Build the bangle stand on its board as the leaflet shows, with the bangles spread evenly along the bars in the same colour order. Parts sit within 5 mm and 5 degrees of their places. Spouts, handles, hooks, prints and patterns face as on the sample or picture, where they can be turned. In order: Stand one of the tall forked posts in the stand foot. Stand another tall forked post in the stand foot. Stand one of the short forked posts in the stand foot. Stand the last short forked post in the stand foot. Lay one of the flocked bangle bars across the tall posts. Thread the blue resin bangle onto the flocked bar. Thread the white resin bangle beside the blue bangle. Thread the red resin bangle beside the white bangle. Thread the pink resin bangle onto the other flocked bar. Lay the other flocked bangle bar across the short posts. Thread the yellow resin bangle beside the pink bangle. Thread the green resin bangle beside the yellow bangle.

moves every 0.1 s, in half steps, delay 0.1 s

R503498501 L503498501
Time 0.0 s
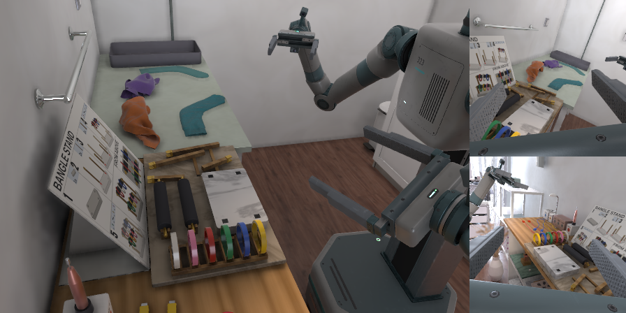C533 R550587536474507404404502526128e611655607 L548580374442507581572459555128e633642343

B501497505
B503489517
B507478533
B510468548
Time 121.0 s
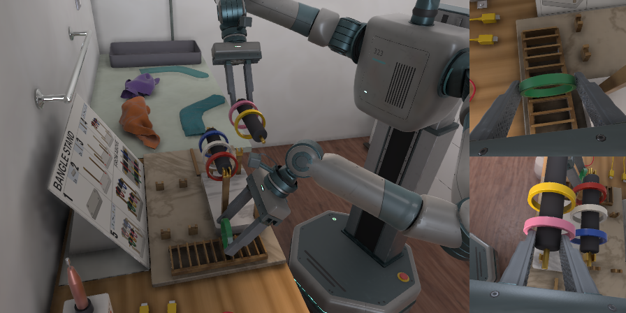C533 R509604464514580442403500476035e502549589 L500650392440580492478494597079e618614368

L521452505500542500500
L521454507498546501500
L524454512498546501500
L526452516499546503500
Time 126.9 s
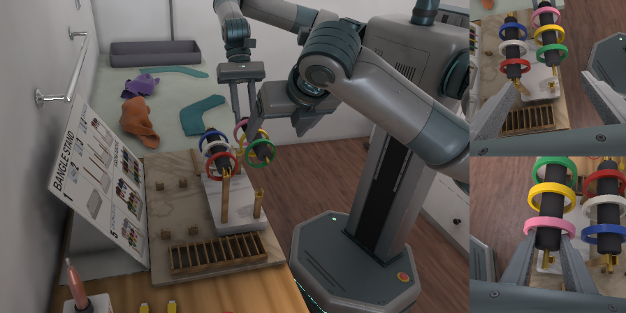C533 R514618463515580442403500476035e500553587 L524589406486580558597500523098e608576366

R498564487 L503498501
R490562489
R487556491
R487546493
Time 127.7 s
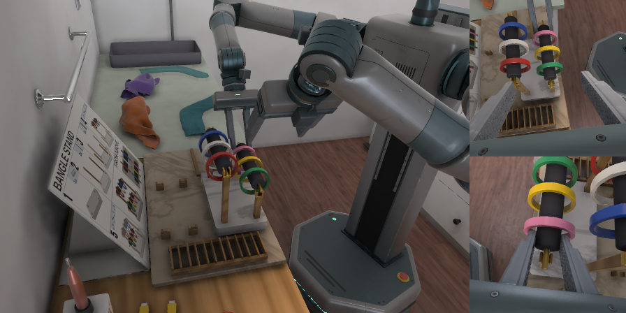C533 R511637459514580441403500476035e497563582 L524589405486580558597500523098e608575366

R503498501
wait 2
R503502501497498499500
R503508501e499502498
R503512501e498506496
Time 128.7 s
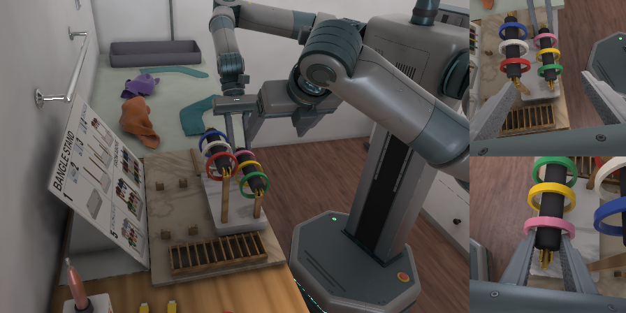C533 R511640459515579441403500475035e497565582 L524589405486580558597500523098e608575366

R503504501
hold
hold
R503502501500500500517
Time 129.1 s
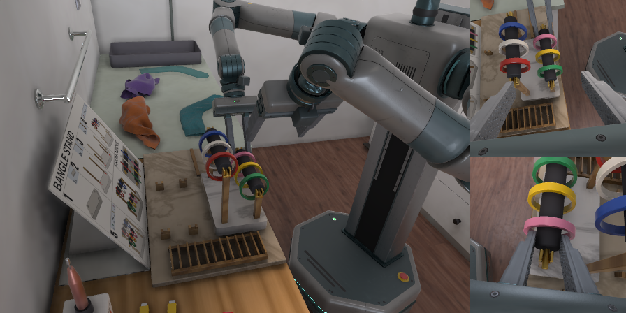C533 R511641459515579441403500475035e497565581 L524589405486580558597500523098e608575366

hold
hold
hold
R503496501
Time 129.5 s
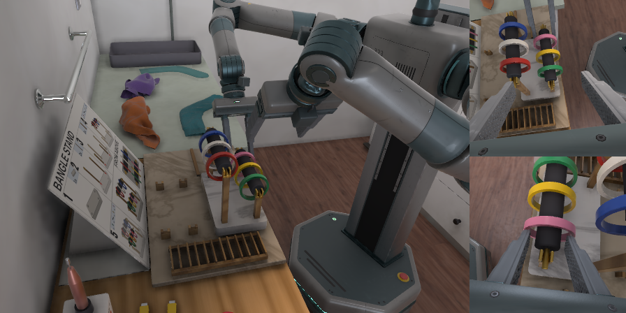C533 R510642459515579441403500475052e497565581 L524589405486580558597500523098e608575366

R501490506
R500482513
R497466526
R495452538
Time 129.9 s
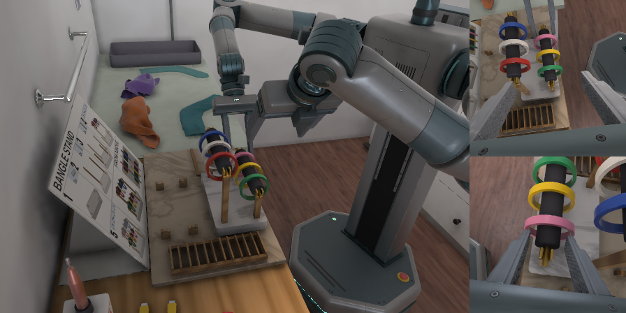C533 R510640461515579441403500476052e497565583 L524589405486580558597500523098e608575366

R493438557
R495434574
R499432588
R501434591e540486592
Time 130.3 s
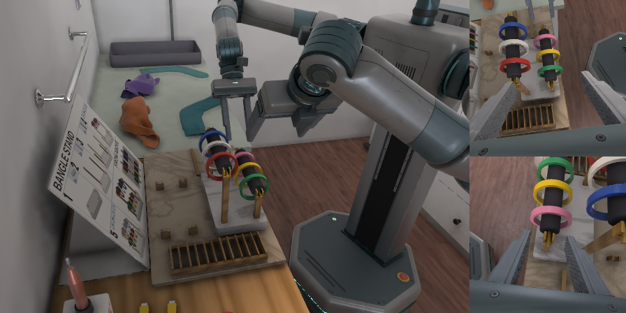C533 R509630471514579440403499476052e500563593 L524589405486580558597500523098e608575366

R501442582
R501452569
R504466547
R502476530
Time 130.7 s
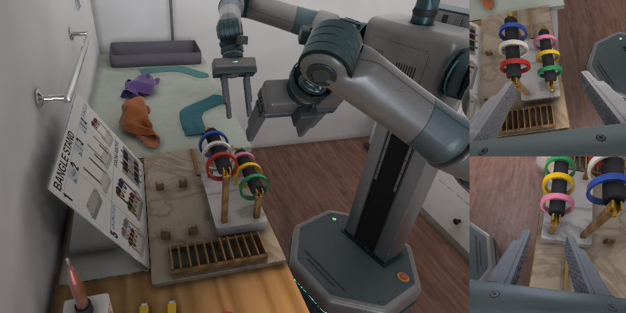C533 R509620485514579440403499476052e507561609 L524589406486580558597500523098e608575366

R503488514
hold
hold
R503498501
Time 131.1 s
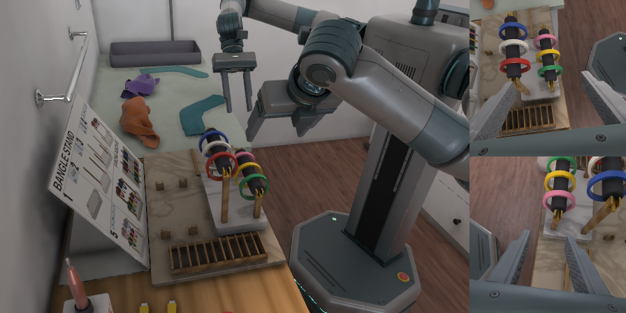C533 R509618488515579441403500475052e510561613 L524589405486580558597500523098e608575366

hold
hold
hold
hold
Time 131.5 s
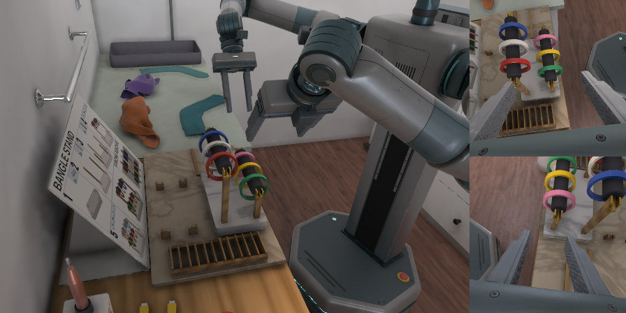C533 R509618488515579441403500475052e510561613 L524589406486580558597500523098e608575366

hold
hold
hold
hold
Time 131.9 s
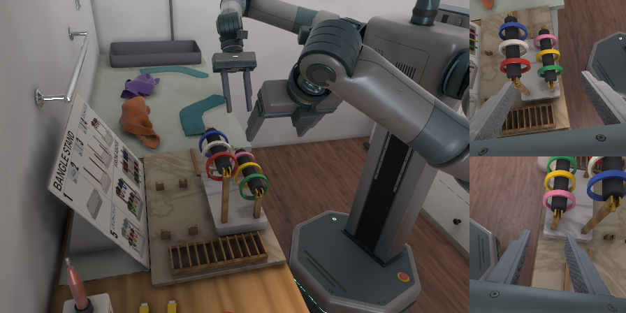C533 R509618488515579441403500475052e510561613 L524589406486580558597500523098e608575366

done
